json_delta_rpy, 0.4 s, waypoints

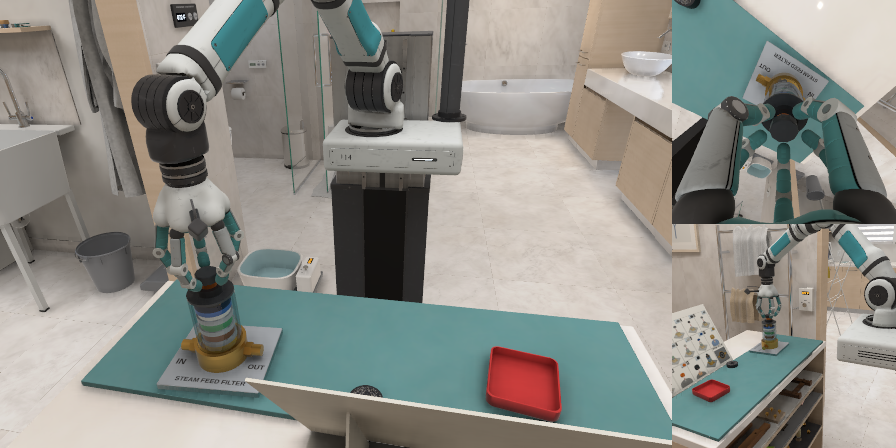R 635 -179 196, 0 0 -100, -33 -94 0, 46, tips 0 -31 147, 29 -10 147, 19 25 147, -18 25 146, -29 -10 146. Base. Camera 1131 152 553, -86 -21 -46, -22 98 -4

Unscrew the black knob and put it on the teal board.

{"arm": {"position": {"x": 0.0, "y": -0.1, "z": 0.4}, "rotation": {"roll": -0.1, "pitch": 0.1, "yaw": -39.7}, "thumb": {"thumb_x": 0.0, "thumb_y": -0.4, "thumb_z": -0.6}, "index": {"index_x": 0.7, "index_y": -0.2, "index_z": -0.5}, "middle": {"middle_x": 0.4, "middle_y": -0.1, "middle_z": -0.4}, "ring": {"ring_x": -0.1, "ring_y": 0.1, "ring_z": 0.0}, "little": {"little_x": -0.9, "little_y": 0.0, "little_z": -0.5}}}
